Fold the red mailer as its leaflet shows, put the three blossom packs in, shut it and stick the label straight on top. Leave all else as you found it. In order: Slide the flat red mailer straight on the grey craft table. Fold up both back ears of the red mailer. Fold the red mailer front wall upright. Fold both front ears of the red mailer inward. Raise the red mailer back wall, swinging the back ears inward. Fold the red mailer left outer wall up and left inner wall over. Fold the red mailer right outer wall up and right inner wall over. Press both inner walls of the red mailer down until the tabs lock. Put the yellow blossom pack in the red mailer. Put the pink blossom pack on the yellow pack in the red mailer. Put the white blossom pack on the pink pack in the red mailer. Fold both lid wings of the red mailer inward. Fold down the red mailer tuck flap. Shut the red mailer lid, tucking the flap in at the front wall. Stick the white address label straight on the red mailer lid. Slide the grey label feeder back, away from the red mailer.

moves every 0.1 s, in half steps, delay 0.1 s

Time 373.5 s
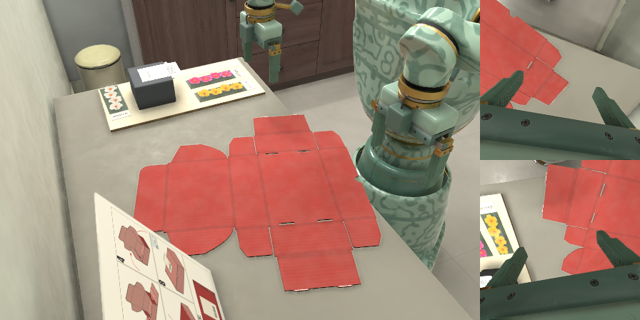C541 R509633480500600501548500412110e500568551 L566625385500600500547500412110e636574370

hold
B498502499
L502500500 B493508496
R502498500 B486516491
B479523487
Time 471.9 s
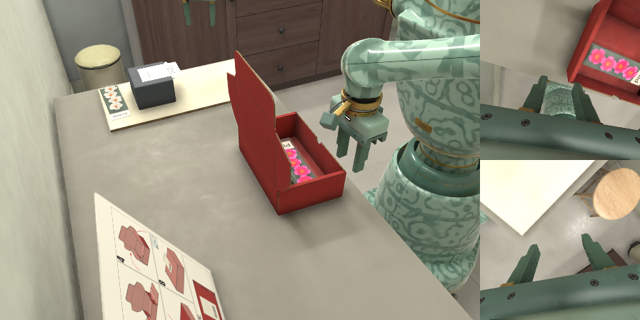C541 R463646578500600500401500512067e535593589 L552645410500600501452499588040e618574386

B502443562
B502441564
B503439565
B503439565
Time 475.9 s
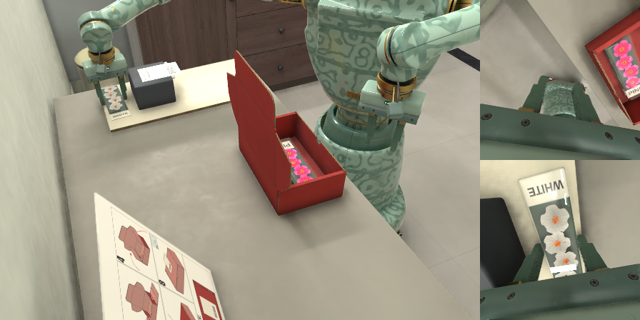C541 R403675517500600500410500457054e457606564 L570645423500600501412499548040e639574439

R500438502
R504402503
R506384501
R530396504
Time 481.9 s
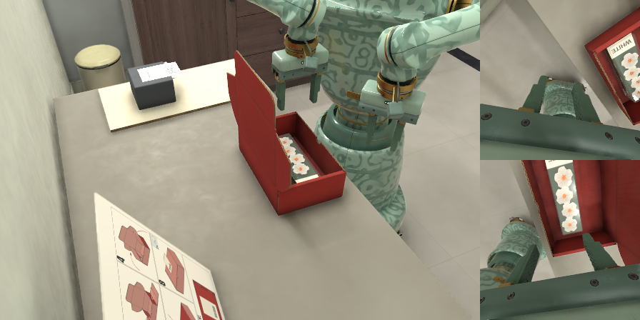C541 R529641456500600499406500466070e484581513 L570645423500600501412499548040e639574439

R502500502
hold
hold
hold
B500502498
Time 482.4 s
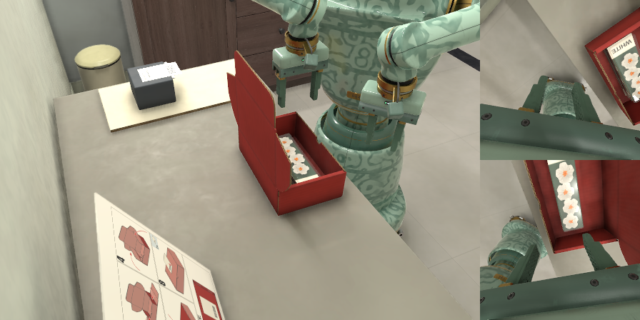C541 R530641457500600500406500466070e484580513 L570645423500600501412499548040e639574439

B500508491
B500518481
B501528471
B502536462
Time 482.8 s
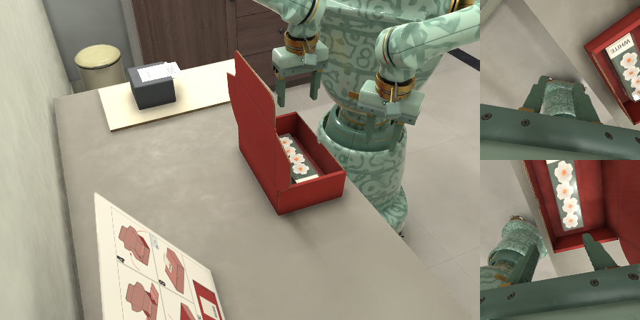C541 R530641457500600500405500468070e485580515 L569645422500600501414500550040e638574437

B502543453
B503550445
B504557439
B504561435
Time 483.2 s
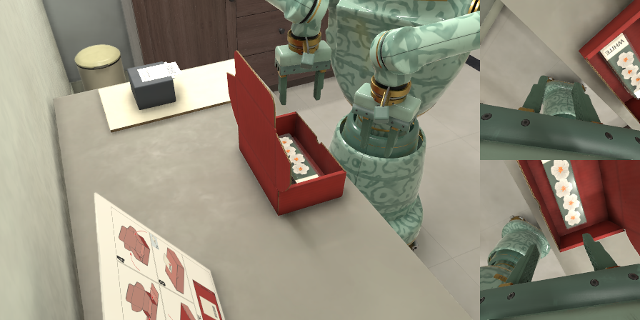C541 R531641459500600500402500481070e495580522 L566645418500600501421500561040e636574423

B504564431
B505566429
B505567428
B505565430
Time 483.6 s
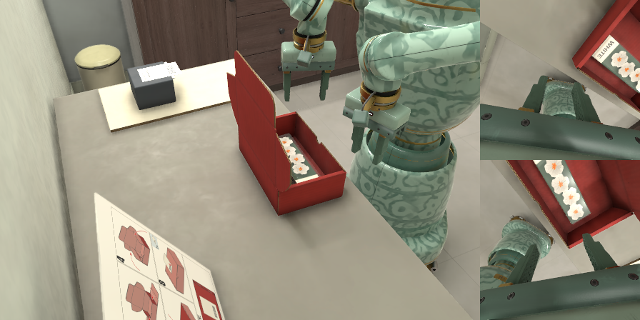C541 R535640460500600500400500504070e516580531 L559645413500600501437499578040e627574399

B504563432
B504560436
B504555441
B503549447
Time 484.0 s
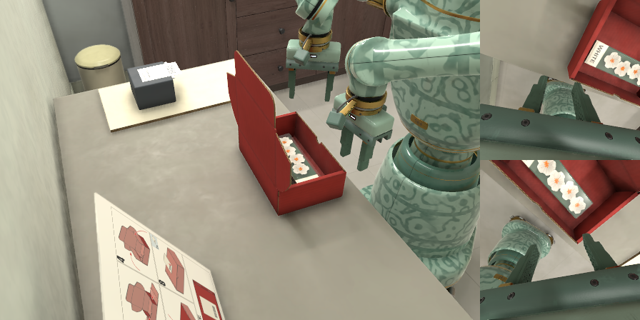C541 R537641461500600500402500522070e529580533 L553645410500600501452499588040e619574387

B502541455
B501533464
B501525473
B500516483
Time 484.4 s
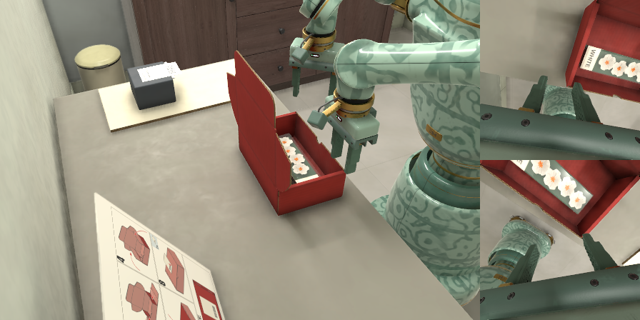C541 R539641461500600500406500535070e541580534 L547645409500600501465499594040e610574377

hold
hold
hold
hold
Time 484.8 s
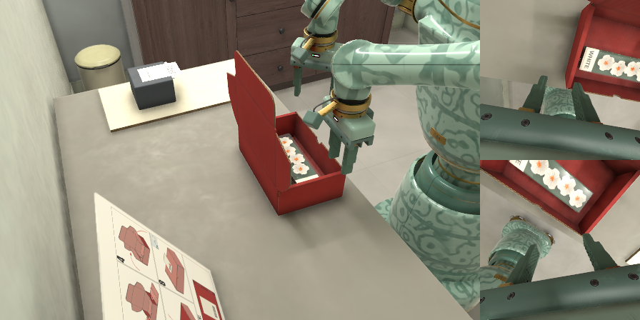C541 R539641461500600500408500538070e544580534 L546645408500600501467499595040e608574374

hold
R488488510498492500495 L495484493502520502500
R471474520494480499488 L486468486504544503500
R449456533492466499500 L477450478508570503500
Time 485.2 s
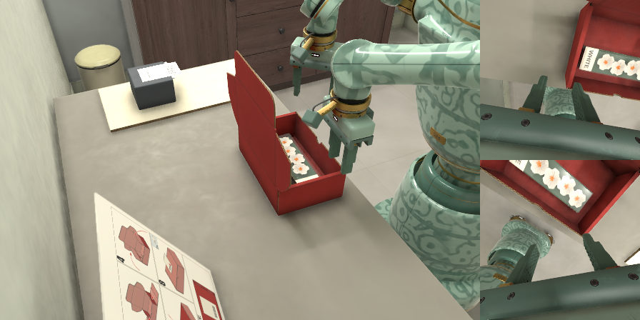C541 R538640462500600499407500536065e544580535 L546644408500600501473499596040e608574374

R431444545490454499493 L470438471509590505500
R414434550486446498500 L468432467509594507500
R406430551486442496494 L472434470507592507500
R401434544486444498500 L474434472508596511500
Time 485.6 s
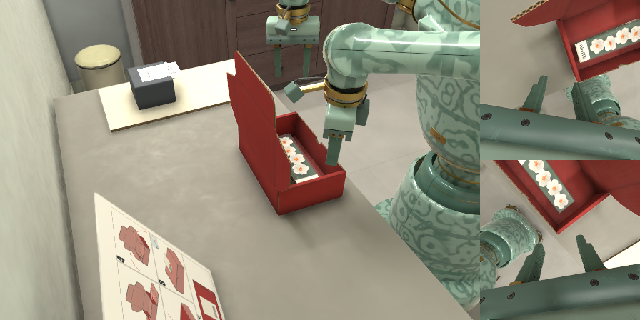C541 R524629470503600492400503505051e545577544 L540632402499600508531493595040e609572375

R404442535488450498495 L476434470508598513500
R413460516492466499500 L476440470508588513500
R424478497496480501500 L473452476506572511500
R443494478500490502500 L466474485503542507500
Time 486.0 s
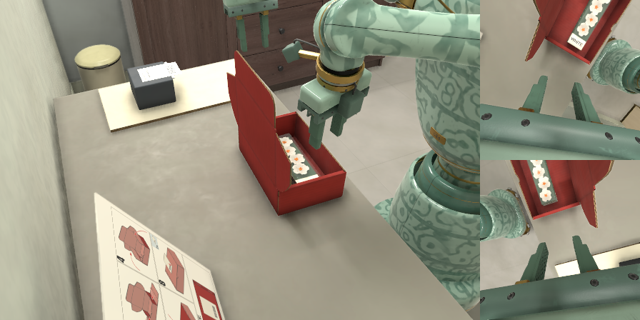C541 R503617478510598485405505471040e546575540 L534618396498599516584493553040e606571378

R456502465 L461494492499516504500
R463508462 L458502498500504502500
R475514466 L457506502
R490526472 L456510508
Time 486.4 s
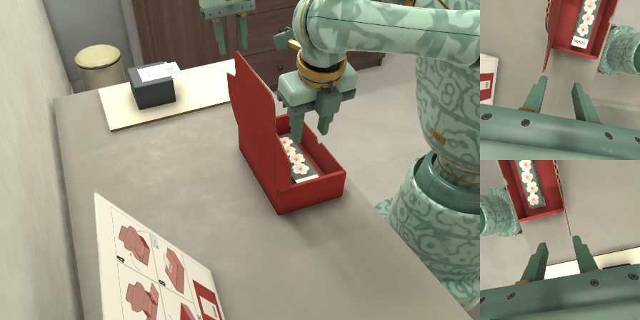C541 R493616472510598485406504466040e546579520 L526615393498598518593496536040e598574387

R499540482 L462522515
R504558488 L477546517
R506562489500500500479 L492562511500500500496
R507544491 L501558508500500502500
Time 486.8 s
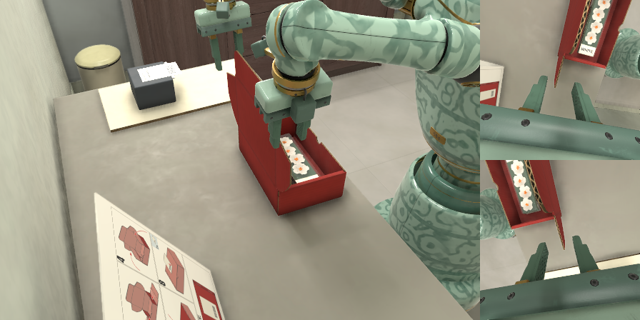C541 R492627468510598485406504466034e544585518 L518623396498598518593495536040e590582395

R505524497500500502480 L501544506500500502463
L501522504
R502504500 L502508502
hold
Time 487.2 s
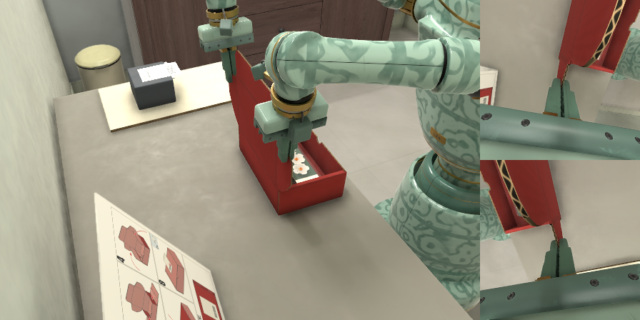C541 R492632467509598485406503466001e543586520 L518630397497598517593496536002e591583391

hold
hold
R510504501502528498500 L509506507498474498500
R518504503506556501500 L517506510495446495500
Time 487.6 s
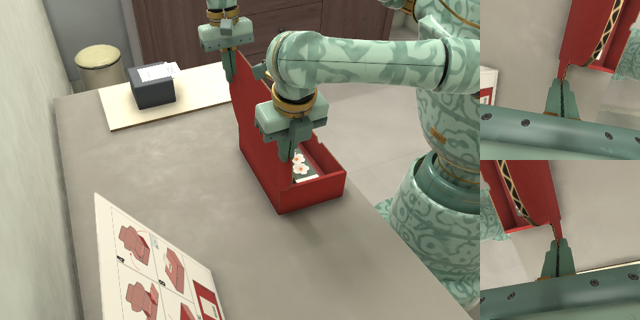C541 R493632467508599485404504474001e543585523 L518630397496599517590497543001e593582389

R526504502508572501500 L522506517493428495500
R528504500510578499500 L521506519491422493500
R527504496512578498500 L519506523491422491500e516472502
R525504492512576498500 L515506524491424491500
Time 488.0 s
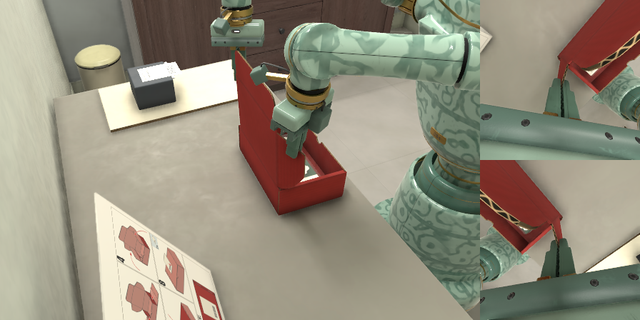C541 R497631467500599485402503521001e543583531 L522630400491599511561497580001e598579384

R524506489515576496500 L513508524492426489500
R524506487515576494500 L510508526494426487500
R525506483513578494500 L508508527494424487500
R525508483511578495500 L506510529495422489500
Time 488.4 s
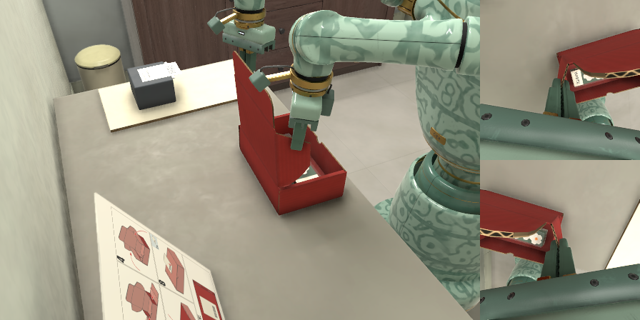C541 R501631464495600492429503571001e543581530 L523630405491600504509497600001e599574386

R525510483507574497500 L508512529497426493500
R524514487502564500500 L512516528496436499500
R531520498496540512500 L523522522494462513500
R537528509490516525500 L536528517490486525500
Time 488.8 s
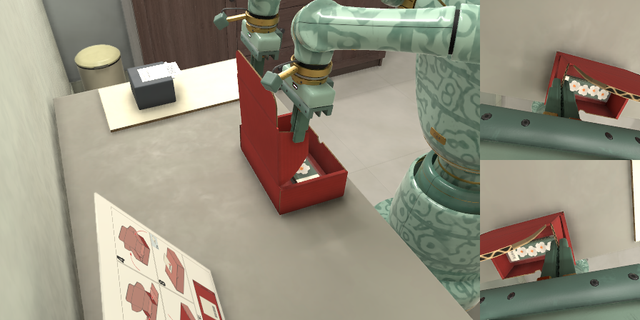C541 R506631461487599496471500596001e544579528 L524630410488599495460499592001e598572389

R540536516487504533500 L540536514487498534500
R540540516485500536500 L541542512487500536500
R536546515485500536500 L537546511487500536500
R532548515487500534500 L533550509487500536500
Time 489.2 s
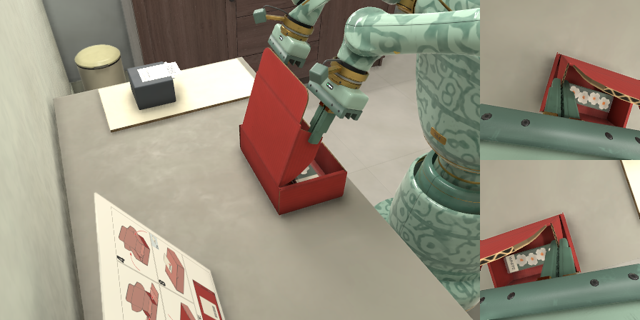C541 R515637464453587484473503596001e544579545 L533636414454587482458497591001e611565379

R529550512487500533500 L529550508487500534500e500514484
R525552510488500531500 L525550508489500533500e485522494
R521552509488500529500 L521552505490500529500
R517550507490500525514e494504471 L520550505492500525500
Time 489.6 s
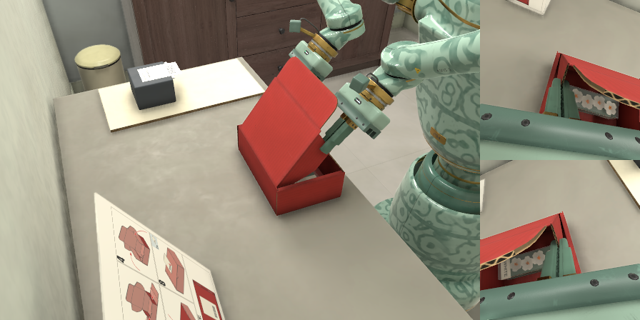C541 R520644466431568476472506596002e544581546 L538643416432568475460494592002e610566379

R514538504494500511500e505480468 L514538504496500514500
R508520503498498500513e514470476 L506524501500500500500
R513498506
R521488509 L502514500
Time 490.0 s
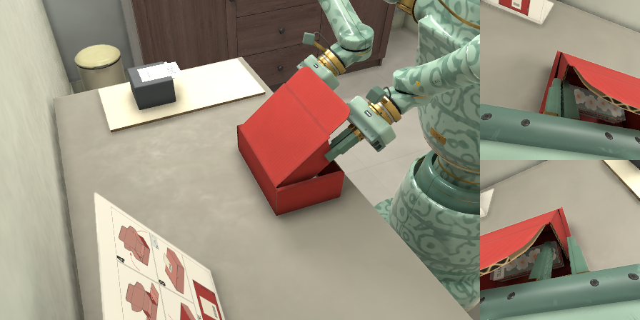C541 R523649467424559472471507595024e545578540 L540647417423557471461493592001e605568383

R531478512
R538470518498500498505
R528472530490498486500
R512480544480496471504e513520623
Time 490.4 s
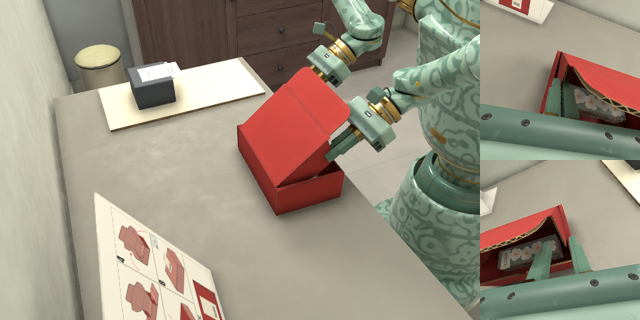C541 R530644470426561471470509595029e547573542 L541648417423557471461493592001e604569383

R498490558468492453500e530550672
R493492564460490438506e553576696
R491488549455488433500e562582660
R494482525453488433506e551576606
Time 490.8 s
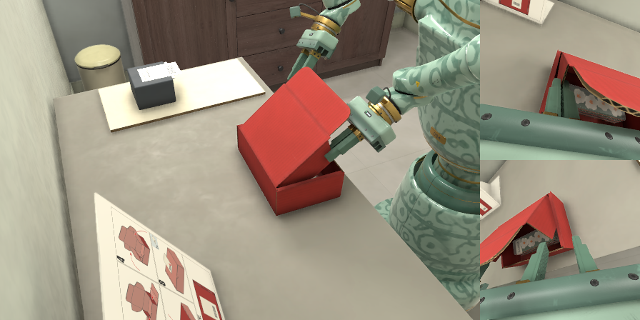C541 R529641483459575448477547585039e556587583 L541648417423557471461493592001e604569383

R495476507451488432500e533564563
R493470503451490432505
R492470501451490432500
R492472499453488433503
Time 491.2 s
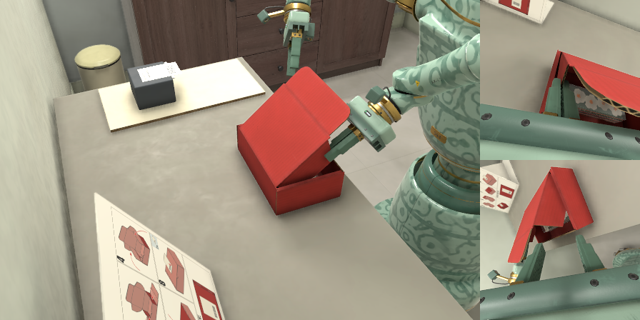C541 R529636484494565424500576565050e561596592 L541648417423557471461493592001e604568383

R495474491451486430500
R498476484448486426500
R502478474450488428500
R505482466453490435500
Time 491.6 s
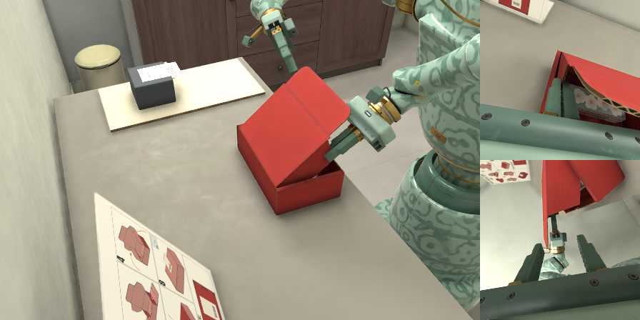C541 R527631482526528408539585536053e559607591 L541648417423557471461493592001e604568383

R512488457466492453500
R518496448483494475497
R522500445
R522500447498500498460e480502473
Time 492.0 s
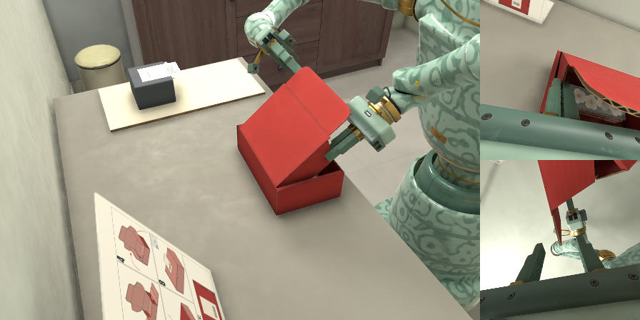C541 R531629471535500406560577522050e552617582 L541648417423557471461493592001e604568383

R516500460500500500460
R507502479500500500481
R503500492
L500510498503502492500
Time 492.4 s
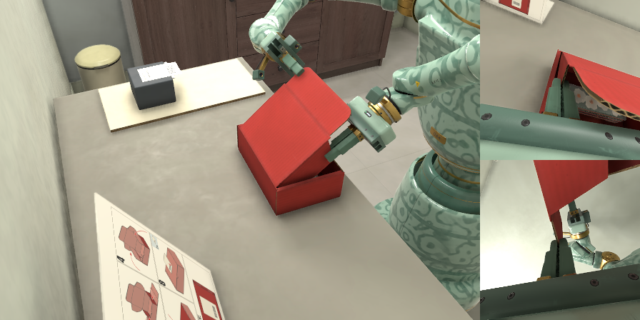C541 R532629466534499406560577521002e550616579 L541648417423557471461493592001e604569383

hold
R501502496
hold
hold
L498508498503500492523
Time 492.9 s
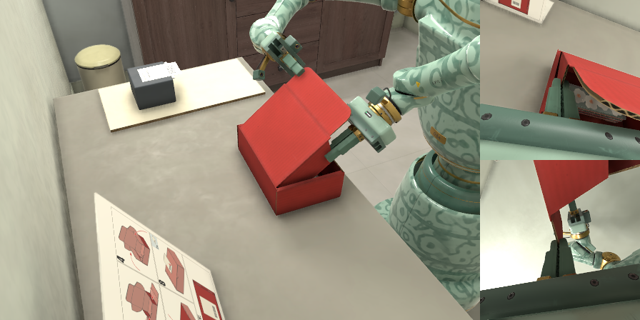C541 R533628466534500406560577521001e550616579 L541648417423557472461493592001e605569382

L498506498
L514492502
L533472509
L539468510503502496500
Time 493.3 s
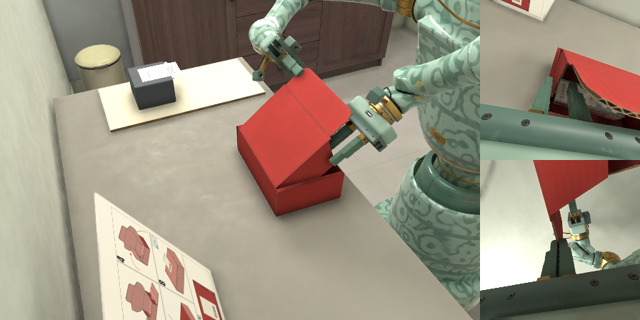C541 R532629465534499406560577521001e550617579 L542647417424559472461493592024e606568382

L533478495503502494500
L530492448512506486500e578506424
R502502500 L528502407520510475500e623536378
R502502498 L511504409519512466500e606552396
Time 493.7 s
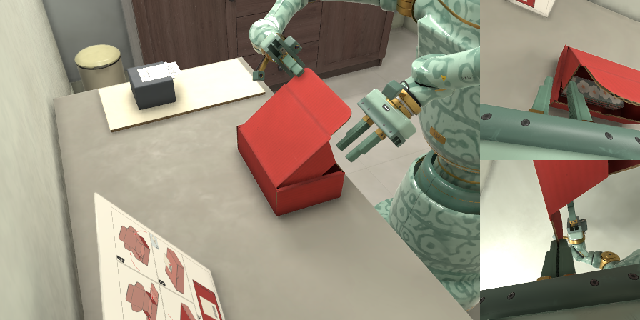C541 R532629466534499406560577521001e550617579 L550643411429567479463490593024e616566374

R504504501502500502500 L481502435511510463500e546546446
R503512505499500508500 L436498452499506462500e474524498
R507520505496500512500 L401498457491502462504e422508537
R509524505496500514500 L387500470499502467500
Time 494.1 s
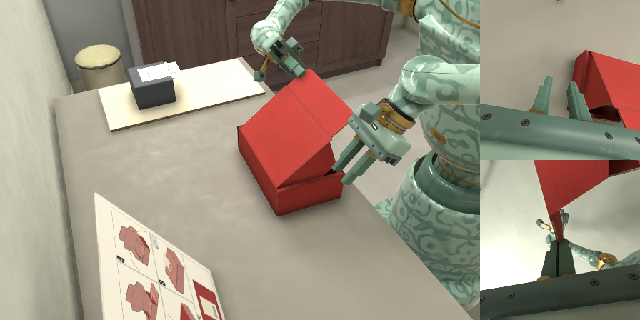C541 R534630466534499406557579520001e550617579 L542643397448584487466494594024e626574361

R509524505496502516500 L389504484508502473507
R509518505498502514500 L398510506513502482500
R505514505499502510500 L409516531514500488536
L425522572507500493500
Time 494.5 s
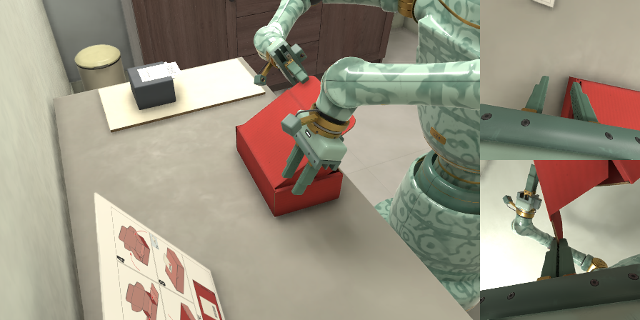C541 R536634466534500406550585517001e552620581 L519645394464593493467495594051e607579372

R502504502 L438528604501502496538
L452536608498504498500
L463546588
L471566548498500500500
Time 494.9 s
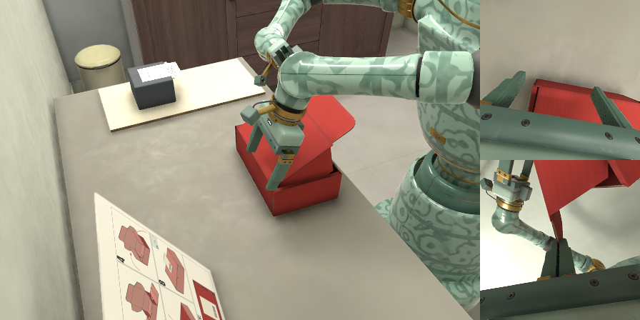C541 R536635467533499406548586517001e552620581 L506651414468595495468494595104e591586389

L480580515
R500502500499500504500 L492570501
R502504500496500512500 L502546500
R506510501489500533500 L508522503
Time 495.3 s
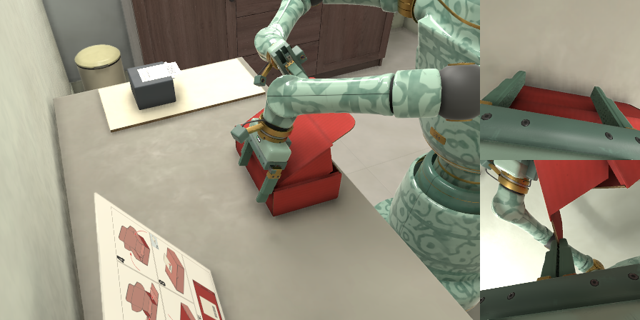C541 R536635467533499406547587516001e552621581 L502666417468595495468494594104e586596395

R506518501482500556500 L510510503
R504526501476502571500 L508506503500500500500
R502528500472502579500
R496528499472502583500e505528497
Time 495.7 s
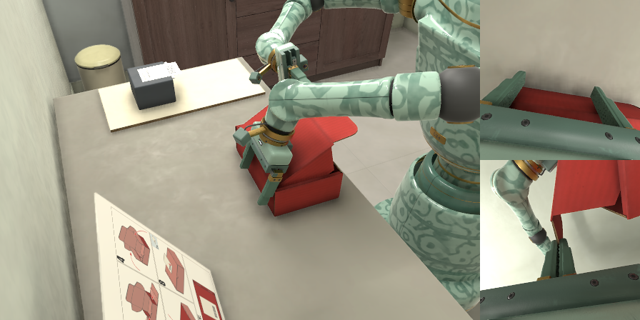C541 R537640467535499406500600499001e554627581 L503667417467594494468495595104e586597395

R492528497470504583500e503526494
R489526494470504583500
R485522494472504581500
R483518493472504579500
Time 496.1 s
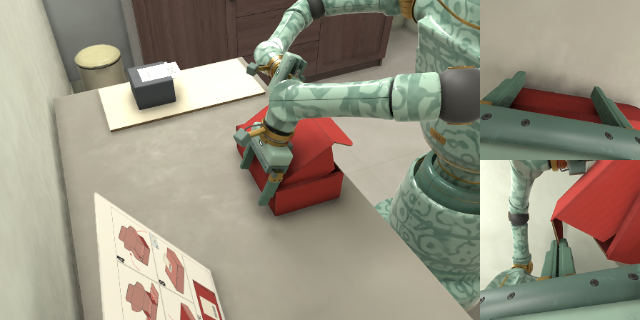C541 R536645467535500406450585481001e554631580 L503668417467594494468495595104e586597395

R481516493473504573500
R483512493477502563500
R485506494480502552500
R492502497488502531500
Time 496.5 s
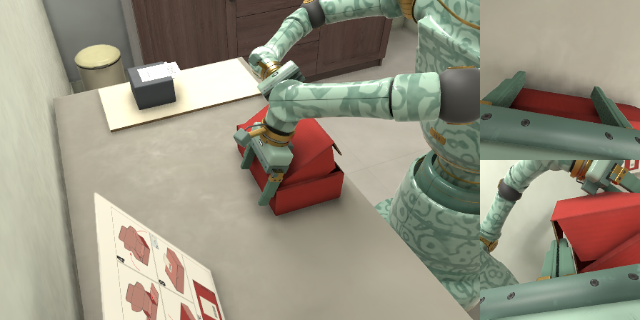C541 R532649465535501406417546469001e554637576 L503668418468595494468495595104e586597395

R498498500495502507500
R506494503504502486500
R510490503511502467500
R515484506521502440500e502476516
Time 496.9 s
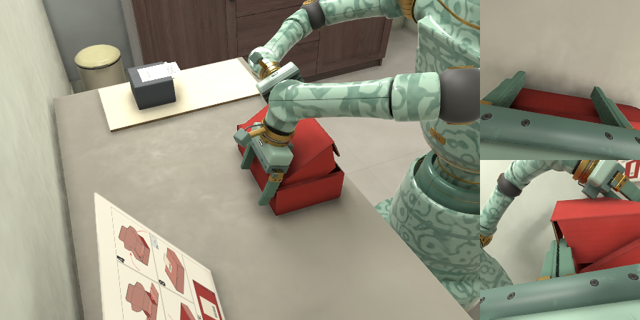C541 R532649465534501406416546470001e554638576 L503668418468595494468495595104e586597395

R521478507528502419500e499466520
R517474507530502415500
R511474506528502421535
R506480503520502442500
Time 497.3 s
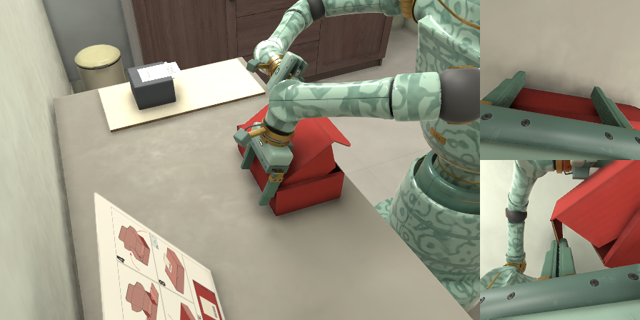C541 R536643467534500406461591486014e554630580 L503668417468595494468495595104e586597395

R502486502511500465524
R499492508504500484500
R496496516
R491498535
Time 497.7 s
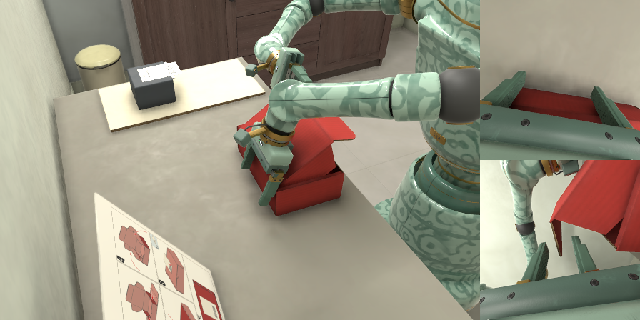C541 R535642468533500406476597491038e554629581 L503668417468595494468495595104e586597395

R485498550502500500500
R494490544516498500500
R506478527533498499500
R521466519555498498500
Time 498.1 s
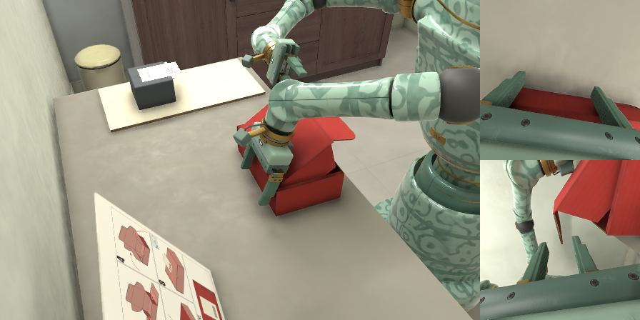C541 R534640477534507406476597499038e557625586 L503668417468595494468495595104e586597395

R530458518573498496500
R530462516579500497500e488400488
R527472508578500495504e477410466
R531486478570500492500e461418434
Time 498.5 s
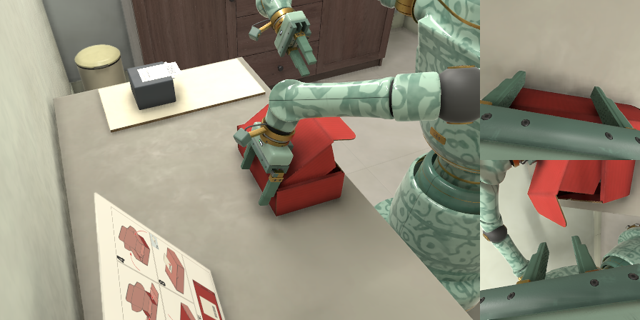C541 R539632480535551422478586547039e556607587 L503668418468595494468495595104e586597395

R537498439562500491505
R549504396556500492500
R557504373550500491503
R553504382540500492500
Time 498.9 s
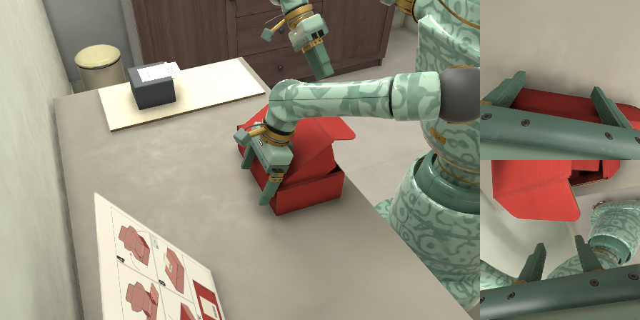C541 R548632465540578452483558580050e546591566 L503668418468595494468495595104e586597395

R541502411527500494500
R523502453512500498500
R509500483
hold
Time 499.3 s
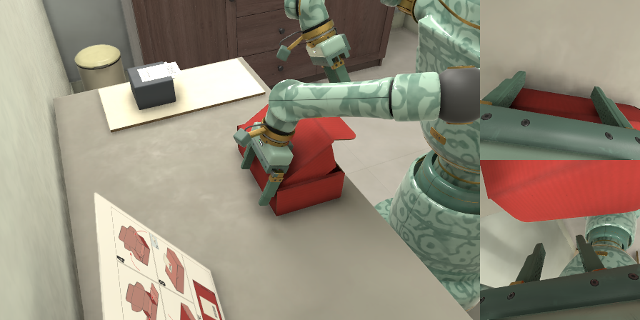C541 R555633449542584466485544589050e542584540 L503668418468595494468495595104e586597395

hold
R498514498
R494528497 L500500502
R490536497
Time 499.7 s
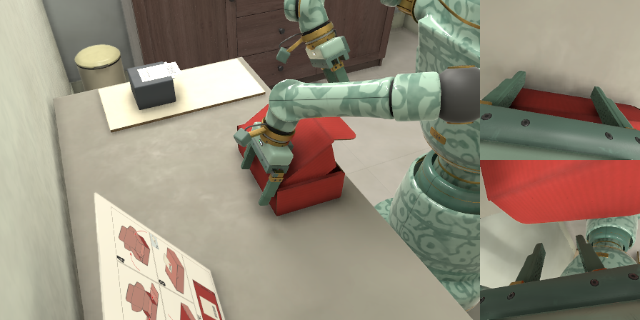C541 R554635448543584466485544588050e542585540 L503668418468595494468495595104e586597395

R487536494
R485532494
R485530494e497508490
R483532493500500500500e497512492
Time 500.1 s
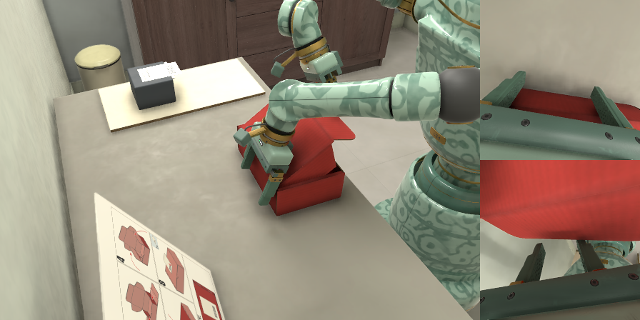C541 R551643447543584466485544588050e540589538 L503668418468595494468495595104e586597395

R479532491500502500500 L498500500499500504500
R473532490500508500500 L498500500497500508500
R469528488500514502500 L498500500497500510500
R477520491499522508500 L498502502497500508500
